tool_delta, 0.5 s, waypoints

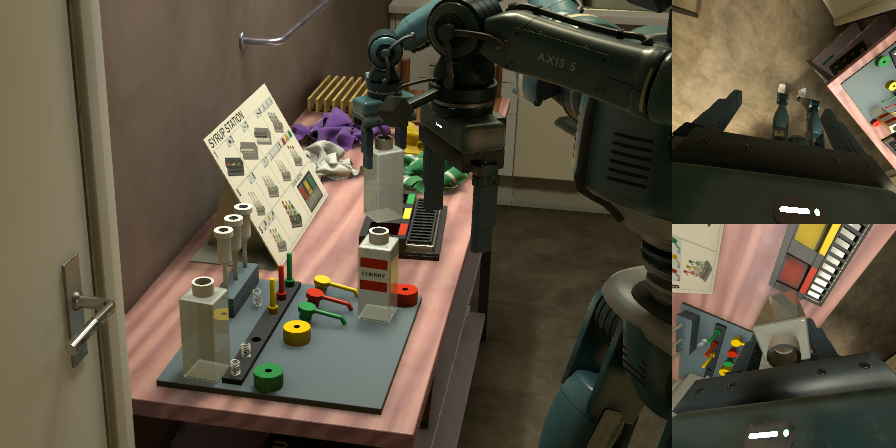R 91 675 1921, 1 100 -1, 88 0 47, 56. L 129 445 1077, 0 100 0, -33 0 95, 110. Base. Camera 884, 0 39 92, 100 0 0

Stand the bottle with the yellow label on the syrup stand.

R609578525500501570490 L500500500 B500500500
